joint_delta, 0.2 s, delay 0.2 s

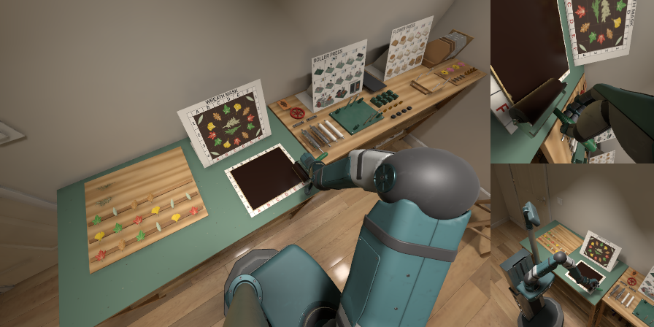R joints -48 41 119 -33 -54, 459 410 80, 65 -2 -76, 3 100 0, 10, tips 16 33 124, 25 58 125, 7 58 126. Torso joints 653. Base. Head 58 60. Camera -24 230 788, 26 42 -87, 85 -53 0

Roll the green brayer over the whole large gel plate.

R407452592536641490t502523491i497490496m499488494 B500500500 E500500
